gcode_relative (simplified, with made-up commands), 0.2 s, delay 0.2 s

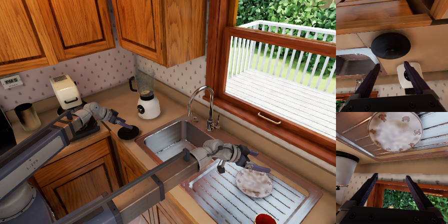R 881 -263 915, 77 -39 -50, 45 89 0, 80. L 614 400 860, 68 1 -73, -2 100 0, 69. Camera 240 -551 1582, 48 68 -55, 80 -60 -5

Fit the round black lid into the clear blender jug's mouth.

T1 G91 G1 X-0.6 Y0.0 Z-6.3
T2 G91 G1 X-0.5 Y-0.4 Z-6.3
